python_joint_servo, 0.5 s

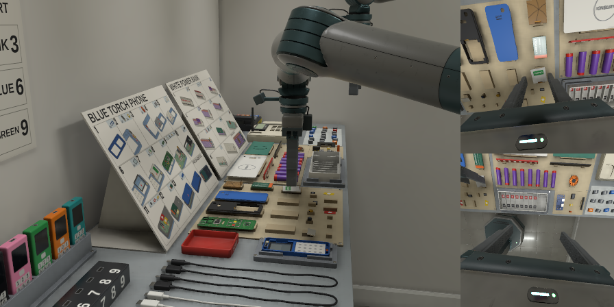R joints -10 126 18 115 125 -81 31, 451 -436 233, 0 0 -100, 0 -100 0, 128. L joints 106 -5 -108 79 -70 74 -92, 574 -150 42, 0 1 -100, 15 -99 -1, 56. Torso joints 619. Base. Camera 358 997 412, 30 -92 -26, -95 -31 -1
right.servo_j([-0.173, 2.196, 0.321, 1.999, 2.174, -1.411, 0.537])
right.gripper.move(0.128)
left.servo_j([1.843, -0.095, -1.889, 1.384, -1.229, 1.299, -1.606])
left.gripper.move(0.056)
torso.move(0.619)
base.move(0.000, 0.000, 0.000)

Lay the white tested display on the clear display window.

left.servo_j([1.830, -0.106, -1.895, 1.376, -1.243, 1.284, -1.601])
